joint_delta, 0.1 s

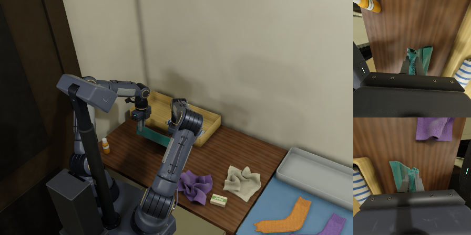R joints -19 49 13 79 -23 73 -49, 474 -2 116, -16 0 -99, -99 0 16, 13. L joints 6 34 11 89 -27 71 -73, 476 230 115, -16 0 -99, 99 0 -16, 13. Torso joints 494. Base. Camera -607 -828 1376, 62 47 -63, 57 -82 -5

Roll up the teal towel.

R470426502564490485537494 L496412510566505481508494 B500500500
